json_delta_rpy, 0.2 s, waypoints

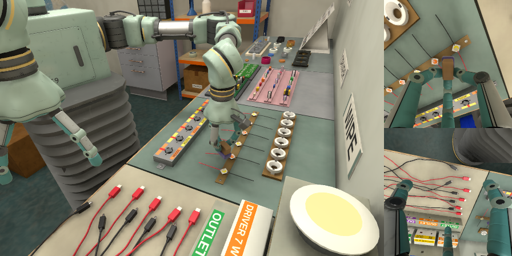R 433 -133 224, 0 0 -100, 0 100 0, 142, tips 0 -82 147, 71 41 147, -71 41 147. L 515 233 73, 0 0 -100, 28 -96 0, 12, tips 0 17 146, 13 -9 146, -7 -5 144. Base. Camera 837 -156 470, -62 55 -56, 69 72 -6

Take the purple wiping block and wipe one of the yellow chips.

{"right": {"position": {"x": 0.0, "y": -0.2, "z": 0.1}}, "left": {"position": {"x": 16.9, "y": -27.8, "z": -0.4}, "rotation": {"roll": 0.2, "pitch": -0.4, "yaw": 13.0}, "grip": 0.00, "thumb": {"thumb_x": 1.0, "thumb_y": -20.0, "thumb_z": -11.0}, "index": {"index_x": -14.0, "index_y": 20.0, "index_z": -13.0}, "middle": {"middle_x": -1.0, "middle_y": 0.9, "middle_z": -1.1}}, "base": {"forward": 0.0, "left": 0.1, "turn_left": 0.0}}
